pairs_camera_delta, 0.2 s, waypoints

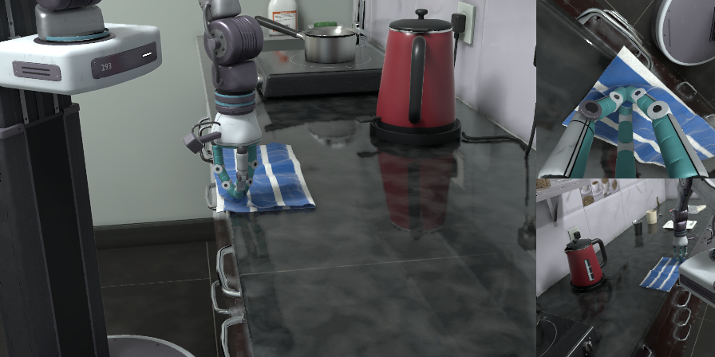R -47 16 1060, 1 93 38, -30 -36 88, 0, tips 0 -4 125, 4 2 125, -8 4 126. Camera 429, -2 -93 -36

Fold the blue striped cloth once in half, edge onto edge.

position x=+20 y=-19 z=+15 rotation rx=+1.2 ry=+2.1 rz=+2.8 grip=+41 thumb thumb_x=+0 thumb_y=+26 thumb_z=-19 index index_x=-30 index_y=-17 index_z=-29 middle middle_x=+34 middle_y=-20 middle_z=-31
